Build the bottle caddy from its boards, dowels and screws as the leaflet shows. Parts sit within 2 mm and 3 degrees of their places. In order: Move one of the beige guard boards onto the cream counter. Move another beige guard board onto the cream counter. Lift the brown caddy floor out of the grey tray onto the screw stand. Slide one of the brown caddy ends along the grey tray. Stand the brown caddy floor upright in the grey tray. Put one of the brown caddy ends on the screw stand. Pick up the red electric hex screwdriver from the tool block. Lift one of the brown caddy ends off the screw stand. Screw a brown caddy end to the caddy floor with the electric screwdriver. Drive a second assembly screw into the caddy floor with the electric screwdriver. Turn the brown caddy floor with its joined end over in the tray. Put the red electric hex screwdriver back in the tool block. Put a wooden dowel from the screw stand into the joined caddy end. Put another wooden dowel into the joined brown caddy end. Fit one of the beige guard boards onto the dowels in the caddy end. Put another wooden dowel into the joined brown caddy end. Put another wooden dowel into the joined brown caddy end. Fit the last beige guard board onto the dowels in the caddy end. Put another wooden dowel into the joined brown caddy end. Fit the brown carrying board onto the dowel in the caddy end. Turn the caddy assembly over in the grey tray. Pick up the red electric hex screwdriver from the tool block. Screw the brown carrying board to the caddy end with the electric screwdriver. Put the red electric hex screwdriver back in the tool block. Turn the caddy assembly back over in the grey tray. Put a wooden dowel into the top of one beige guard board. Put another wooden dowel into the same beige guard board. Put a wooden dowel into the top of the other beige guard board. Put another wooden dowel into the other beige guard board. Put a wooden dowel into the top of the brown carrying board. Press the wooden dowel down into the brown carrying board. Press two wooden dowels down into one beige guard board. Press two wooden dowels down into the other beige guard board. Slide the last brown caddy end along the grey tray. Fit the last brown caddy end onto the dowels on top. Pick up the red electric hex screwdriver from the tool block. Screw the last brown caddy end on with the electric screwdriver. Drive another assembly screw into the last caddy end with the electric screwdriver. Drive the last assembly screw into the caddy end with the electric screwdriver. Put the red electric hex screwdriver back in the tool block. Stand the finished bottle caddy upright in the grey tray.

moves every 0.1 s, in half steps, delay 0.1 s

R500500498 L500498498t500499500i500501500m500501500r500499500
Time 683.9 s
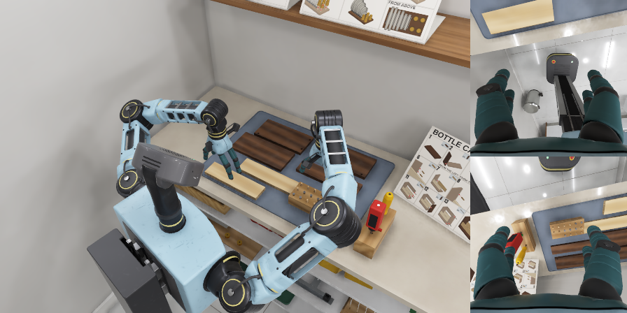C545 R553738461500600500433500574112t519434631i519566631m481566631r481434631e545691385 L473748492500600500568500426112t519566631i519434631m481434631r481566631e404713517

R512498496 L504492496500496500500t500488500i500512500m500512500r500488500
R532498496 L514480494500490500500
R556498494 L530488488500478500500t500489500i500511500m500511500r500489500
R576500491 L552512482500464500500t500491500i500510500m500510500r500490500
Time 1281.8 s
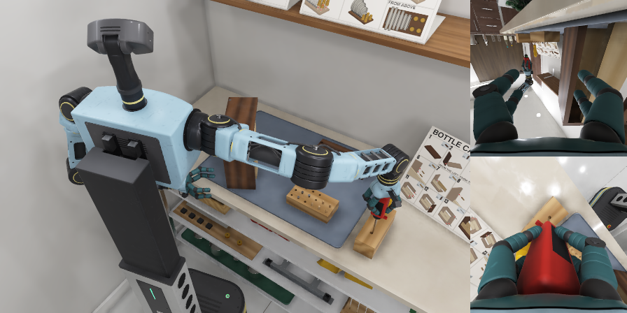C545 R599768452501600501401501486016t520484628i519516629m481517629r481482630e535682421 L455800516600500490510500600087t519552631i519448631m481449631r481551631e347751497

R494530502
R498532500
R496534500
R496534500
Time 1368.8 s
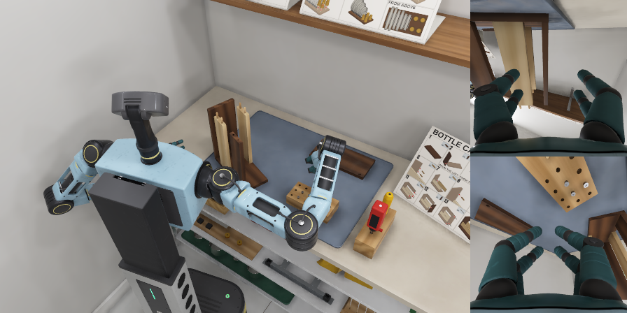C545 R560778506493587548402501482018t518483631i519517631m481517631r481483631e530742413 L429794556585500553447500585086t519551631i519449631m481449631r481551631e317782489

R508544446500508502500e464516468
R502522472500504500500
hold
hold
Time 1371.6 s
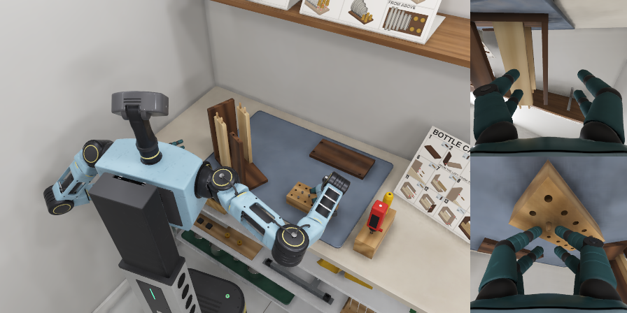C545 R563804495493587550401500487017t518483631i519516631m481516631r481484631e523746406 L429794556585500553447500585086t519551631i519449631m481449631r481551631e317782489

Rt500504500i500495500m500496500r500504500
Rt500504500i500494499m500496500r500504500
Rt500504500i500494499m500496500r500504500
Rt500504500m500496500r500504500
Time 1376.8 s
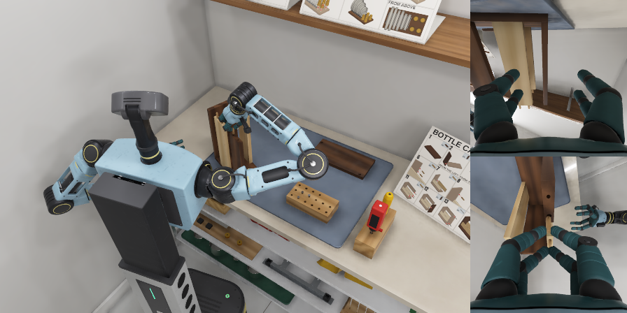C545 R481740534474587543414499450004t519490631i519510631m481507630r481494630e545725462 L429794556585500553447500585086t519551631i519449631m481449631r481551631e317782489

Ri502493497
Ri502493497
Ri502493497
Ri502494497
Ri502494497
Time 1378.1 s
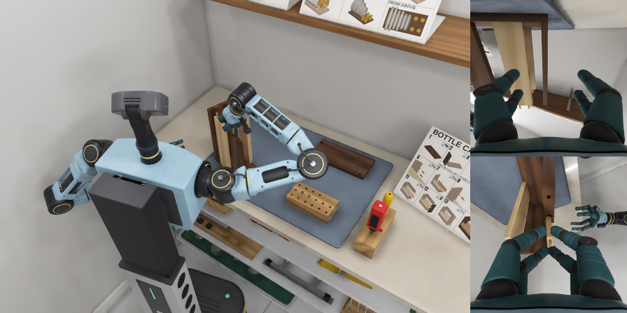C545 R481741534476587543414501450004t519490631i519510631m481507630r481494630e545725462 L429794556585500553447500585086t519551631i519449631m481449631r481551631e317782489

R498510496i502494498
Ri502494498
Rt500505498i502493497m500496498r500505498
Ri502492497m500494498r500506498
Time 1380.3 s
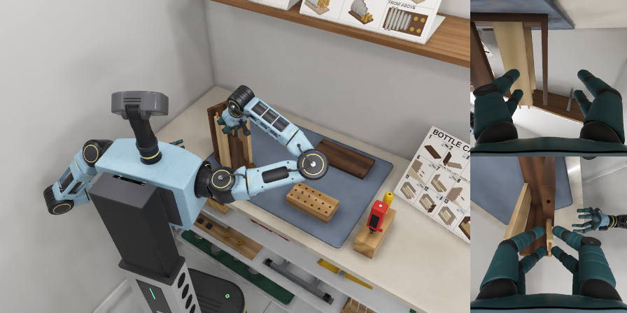C545 R481742533477587544414503450012t518486631i519514631m481512630r481489630e545725461 L429794556585500553447500585086t519551631i519449631m481449631r481551631e317782489

Rt500499500m500503501r500496501
Rr500497501
hold
R498496498
R498490498
R498484498
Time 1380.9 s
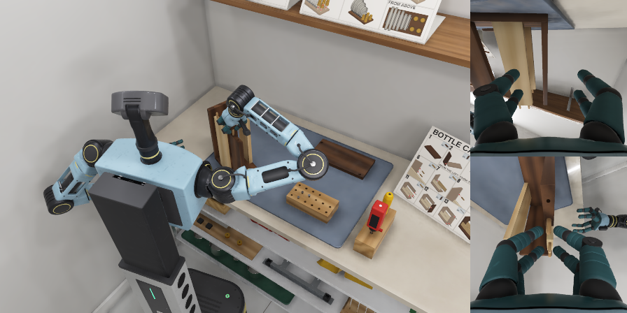C545 R481742533477587544414503450014t518485631i519515631m481515631r481485631e545725461 L429794556585500553447500585086t519551631i519449631m481449631r481551631e317782489

R498480498
R498482498
hold
hold
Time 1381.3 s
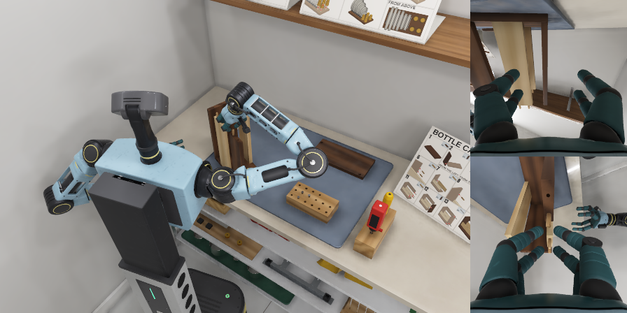C545 R481739533477587544414503450014t518485631i519515631m481515631r481485631e544724462 L429794556585500553447500585086t519551631i519449631m481449631r481551631e317782489

hold
R500494498t500499500i500501500m500502500r500498500
R498474498498500498500t500487500i500513500m500514500r500487500
R498448498494500496500t500486500i500514500r500486500
R498422498490500494500r500489500
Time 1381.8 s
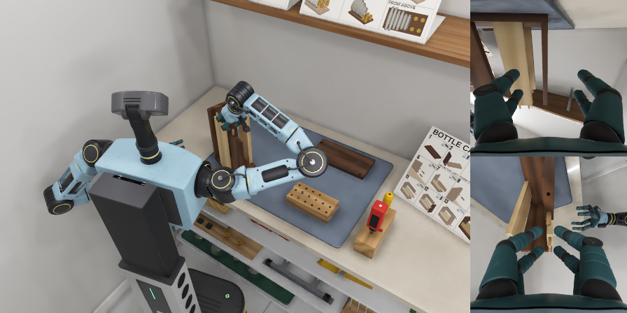C545 R481738533477587544414503450019t518482631i519518631m481518631r481482631e544723463 L429794556585500553447500585086t519551631i519449631m481449631r481551631e317782489

R498402500486500492500
R496384500482500490500
R496370500478500488500e446414566
R496362498476500488500e432396550
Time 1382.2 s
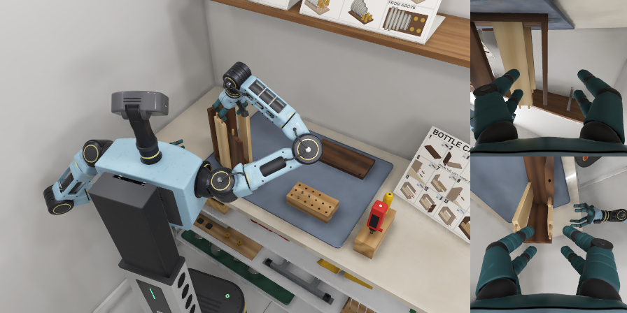C545 R481722533481591537414503449042t518471631i519529631m481529631r481471631e540715473 L429794556585500553447500585086t519551631i519449631m481449631r481551631e317782489

R498374496474500486500e424390527
R498450494474500484500e448420498
R500540494474500484500e480462480
R504610496474500486500e508502482
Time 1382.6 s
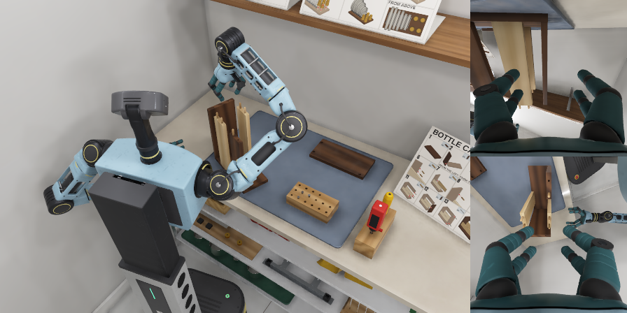C545 R481703533488597522414501449042t518471631i519529631m481529631r481471631e529698479 L429794556585500553447500585086t519551631i519449631m481449631r481551631e317782489

R506638496476500488500e520524496
R504642498478500488500e522534508
R500638498480500490500e520536514
R498626496484500492500
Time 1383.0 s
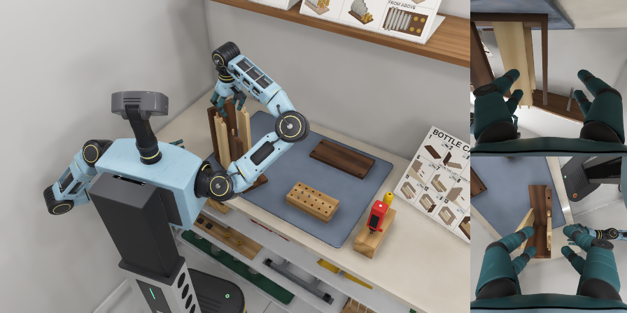C545 R482724533496600508414501448042t518471631i519529631m481529631r481471631e531700477 L429794556585500553447500585086t519551631i519449631m481449631r481551631e317782489

R498612496488500494500
R500594496
R500576496
R500558496
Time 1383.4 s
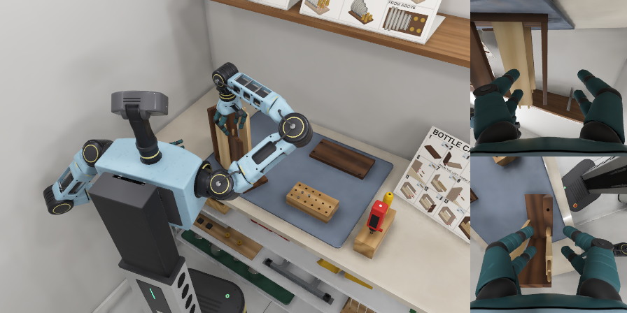C545 R481744532500600500414500449042t518471631i519529631m481529631r481471631e534706480 L429794556585500553447500585086t519551631i519449631m481449631r481551631e317782489

R500542498
R498524498
hold
hold
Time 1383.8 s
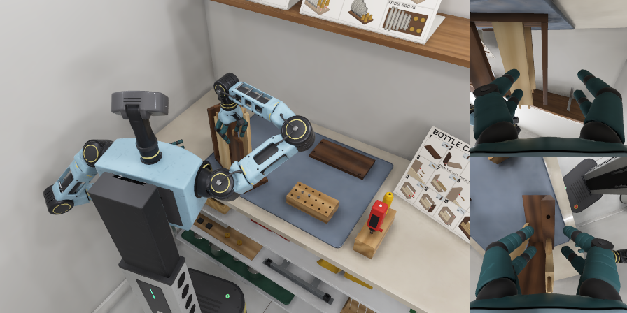C545 R482753532500600500414500448042t518471631i519529631m481529631r481471631e536709480 L429794556585500553447500585086t519551631i519449631m481449631r481551631e317782489

hold
R500516498
R500532498
R500546498500502500500
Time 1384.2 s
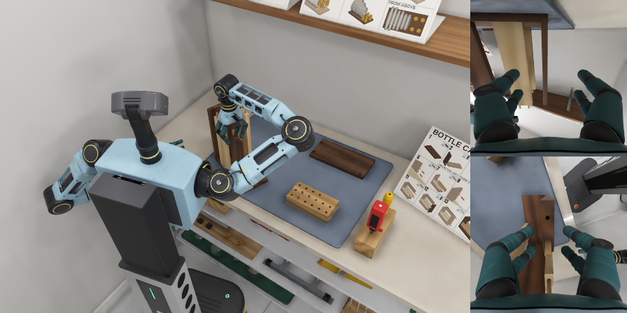C545 R481754532500600500414500449042t518471631i519529631m481529631r481471631e536709480 L429794556585500553447500585086t519551631i519449631m481449631r481551631e317782489

R500550498
R500544498
R500538496
R500530498
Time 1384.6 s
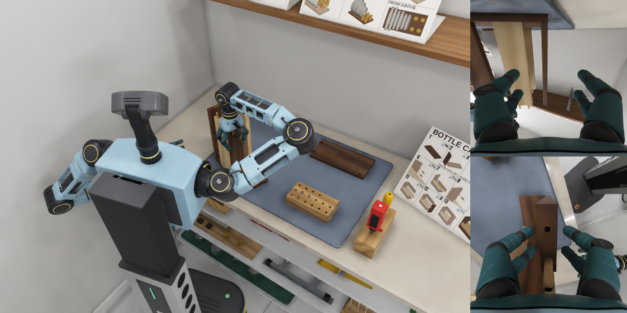C545 R482763532500600500414500449042t518471631i519529631m481529631r481471631e537712480 L429794556585500553447500585086t519551631i519449631m481449631r481551631e317782489

R500524498e502502498
R500522498
R500524498
R500528498
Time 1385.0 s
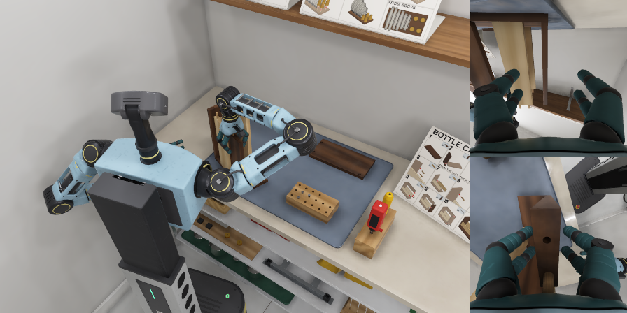C545 R481766532500600500414500449042t518471631i519529631m481529631r481471631e537713480 L429794556585500553447500585086t519551631i519449631m481449631r481551631e317782489

R500530498
R500534498
R500536498
R502540500
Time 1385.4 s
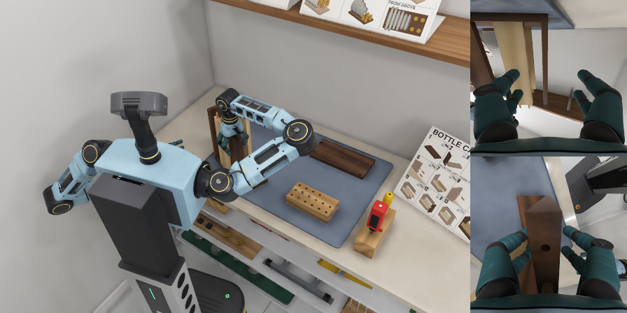C545 R481768532500600500414500449042t518471631i519529631m481529631r481471631e537714480 L429794556585500553447500585086t519551631i519449631m481449631r481551631e317782490

R502542500
R502540500
hold
hold
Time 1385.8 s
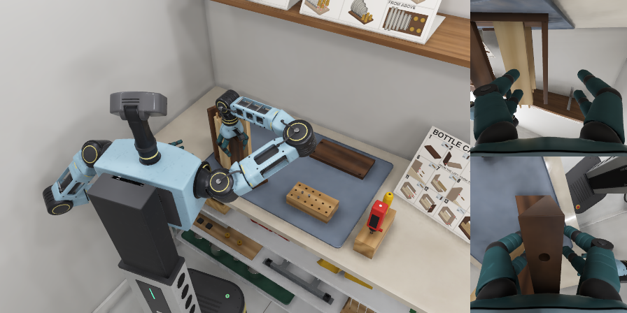C545 R481770532500600500414500449042t518471631i519529631m481529631r481471631e538714481 L429794555585500553447500585086t519551631i519449631m481449631r481551631e317782490

hold
R504514500
R504492500
R504462500
R502430500
R498404498
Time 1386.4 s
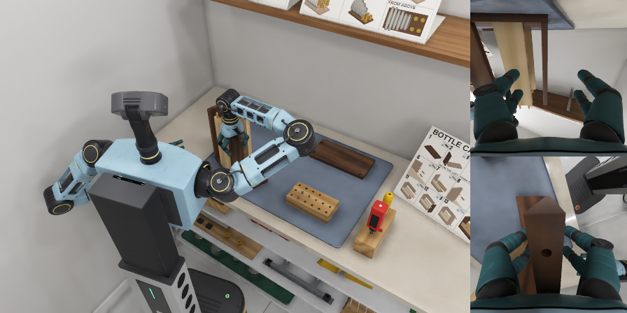C545 R482768532500600499414499449042t518471631i519529631m481529631r481471631e537714481 L429794556585500553447500585086t519551631i519449631m481449631r481551631e317783489

R496394496
R496392496e482458496
R496396502e478458500
R484418524500500500500
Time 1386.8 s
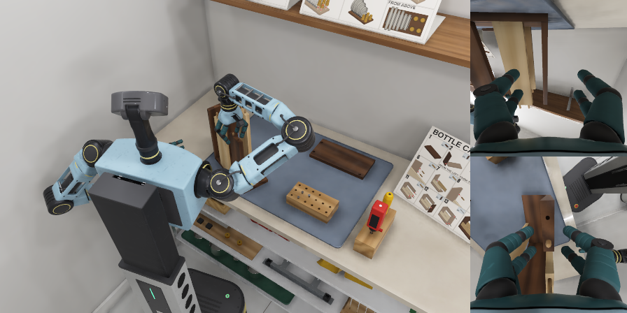C545 R481751532500600500414500449042t518471631i519529631m481529631r481471631e535709480 L429794556585500553447500585086t519551631i519449631m481449631r481551631e317782489

R468444548
R455472570
R447488584
R445498588
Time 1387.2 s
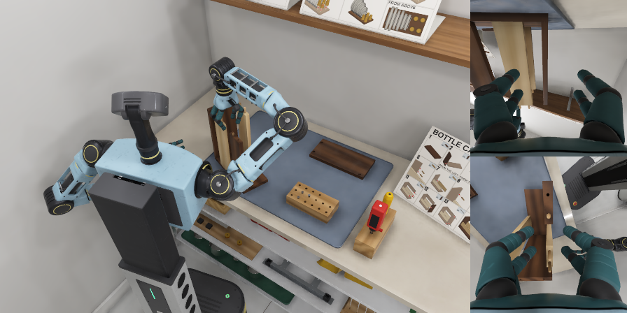C545 R478740539500600499414500449042t518471631i519529631m481529631r481471631e529703486 L429794556585500553447500585086t519551631i519449631m481449631r481551631e317783489

R445504586
R455524570
R464548554
R480574530
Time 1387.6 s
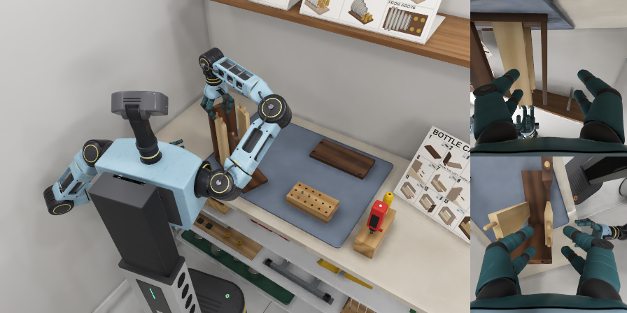C545 R469740552500600499414500449042t518471631i519529631m481529631r481471631e518701498 L429794556585500553447500585086t519551631i519449631m481449631r481551631e317782489

R492590512
R498592502
R500582498
R500566498
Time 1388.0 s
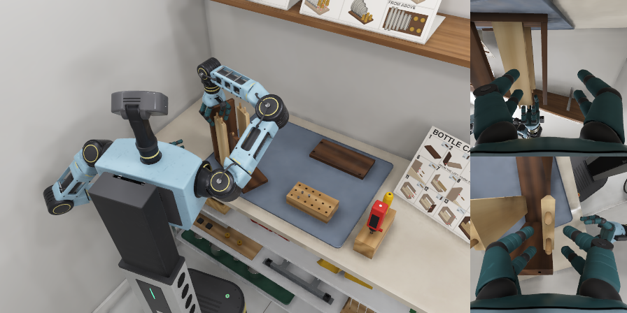C545 R466754558500600499414500449042t518471631i519529631m481529631r481471631e518706503 L429794556585500553447500585086t519551631i519449631m481449631r481551631e317782489

R500552496e508514502
R500538496
R500528496
R502522498
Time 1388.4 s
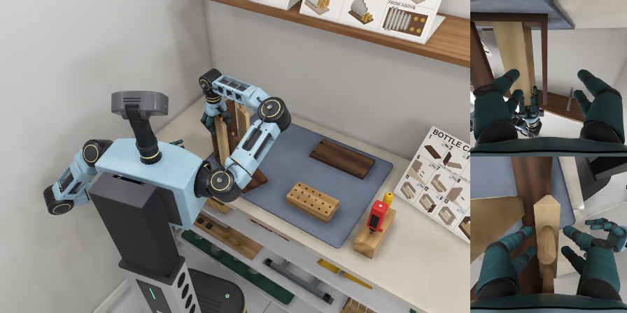C545 R466765558500600500414500449042t518471631i519529631m481529631r481471631e519709503 L429794556585500553447500585086t519551631i519449631m481449631r481551631e317782489

R502526498
R502528498
R502532498
R502534498
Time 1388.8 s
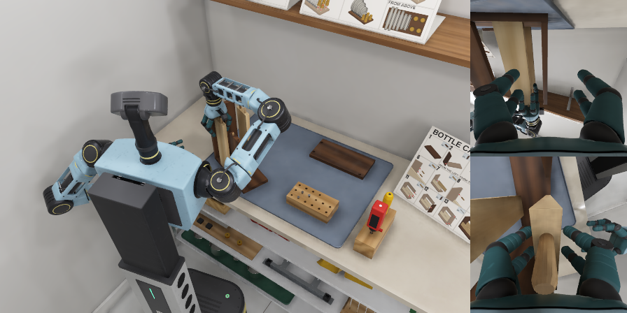C545 R466767558500600500414500449042t518471631i519529631m481529631r481471631e520710504 L429794556585500553447500585086t519551631i519449631m481449631r481551631e317782489

R502538498
R502542498
R502544500
R504542500
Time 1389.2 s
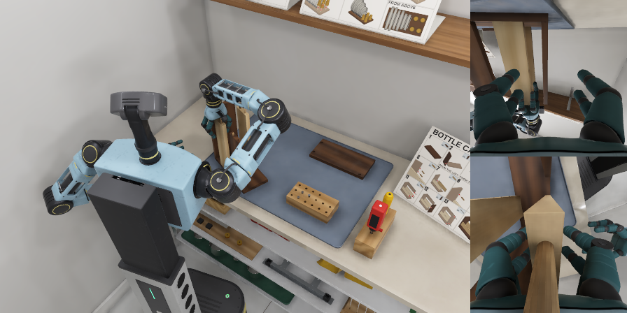C545 R466769558500600500414500449042t518471631i519529631m481529631r481471631e520711504 L429794555585500553447500585086t519551631i519449631m481449631r481551631e317782489

R504538500
hold
hold
R504516500
R504496500
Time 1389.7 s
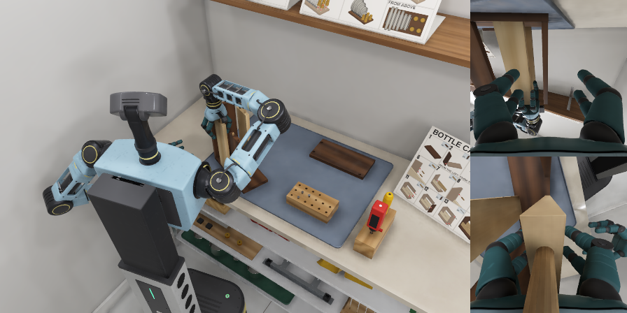C545 R465769558500600499414500449042t518471631i519529631m481529631r481471631e520711504 L429794555585500553447500585086t519551631i519449631m481449631r481551631e317782489

R506476496
R508460488
R516460470
R522472456
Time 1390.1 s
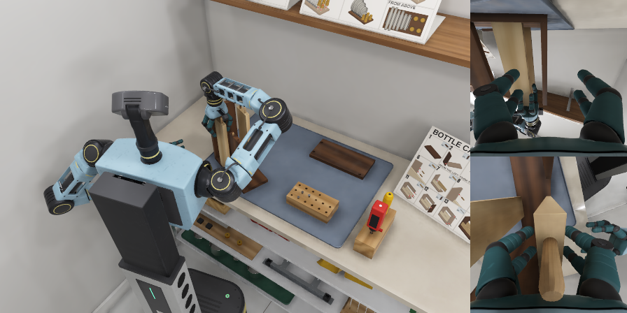C545 R467766557500600500414500449042t518471631i519529631m481529631r481471631e520710503 L429794556585500553447500585086t519551631i519449631m481449631r481551631e317783489

R524492456
R520508466
R512518480
R504520490
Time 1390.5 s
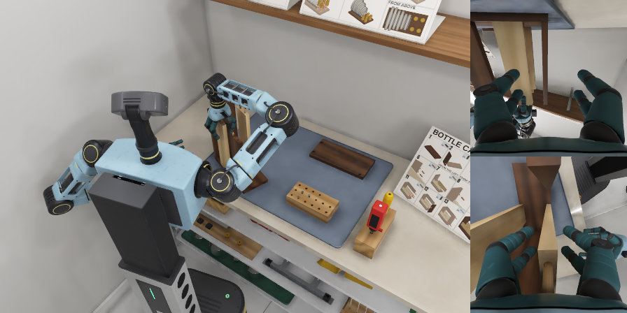C545 R470764551500600500414500449042t518471631i519529631m481529631r481471631e525709498 L429794556585500553447500585086t519551631i519449631m481449631r481551631e317782489

R500520496
R500524498
R502528498
R502532498
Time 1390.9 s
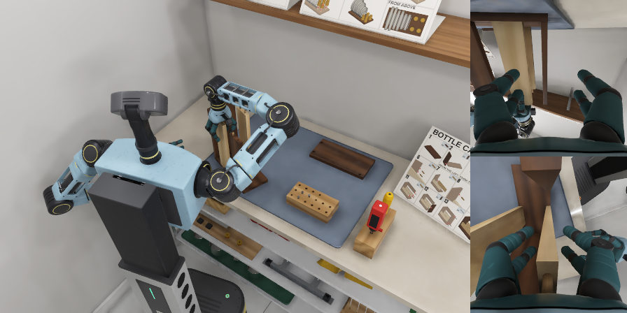C545 R470766550500600500414500449042t518471631i519529631m481529631r481471631e526710497 L429794556585500553447500585086t519551631i519449631m481449631r481551631e317782489

R502536498
R502538498
R502542498
R502544498
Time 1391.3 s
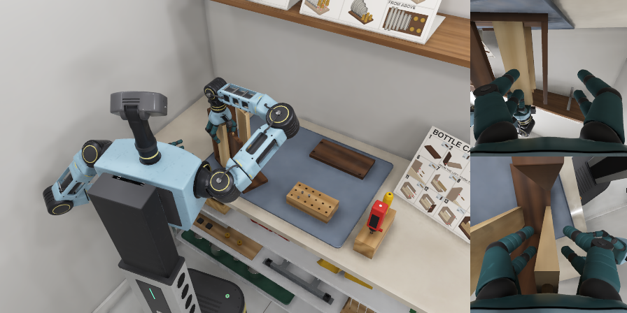C545 R470768550500600500414500449042t518471631i519529631m481529631r481471631e526711498 L429794556585500553447500585086t519551631i519449631m481449631r481551631e317782489

R502542500
R504538500
hold
hold
R504516500
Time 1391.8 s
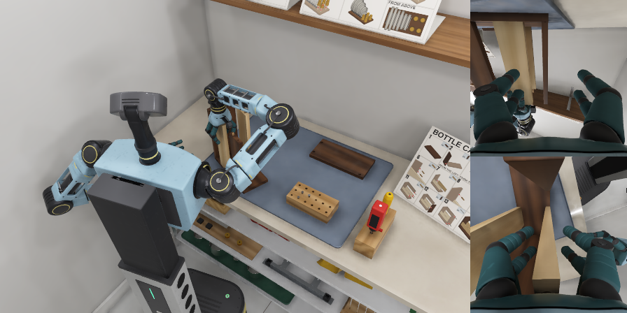C545 R470769550500600500414500449042t518471631i519529631m481529631r481471631e526711498 L429794555585500553447500585086t519551631i519449631m481449631r481551631e317782489

R504494500e500490494
R504466500
R502434500
R498408496
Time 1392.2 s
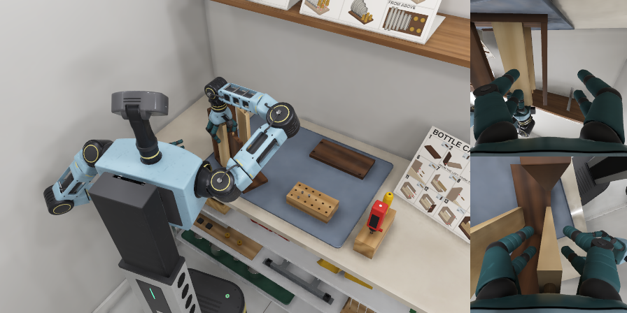C545 R471767550500600499414500449042t518471631i519529631m481529631r481471631e526710498 L429794556585500553447500585086t519551631i519449631m481449631r481551631e317783489

R498398494
R498396496
R502400502
R516418518
